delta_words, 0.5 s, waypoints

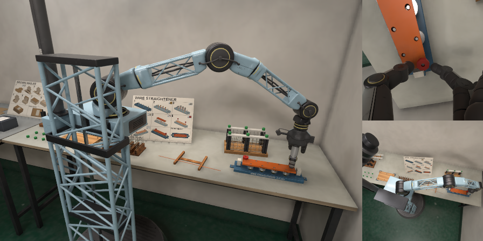R 569 572 945, 1 100 0, 55 0 84, 34, tips 0 -30 176, 30 124 157, 0 27 178, -30 122 159. Base. Camera 653, 1 36 93, 100 -2 0

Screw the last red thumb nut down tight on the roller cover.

R left 1 down 2 away 2 tipaway 0 close 14t500508500i500500500m500494500r500502499 B500500500
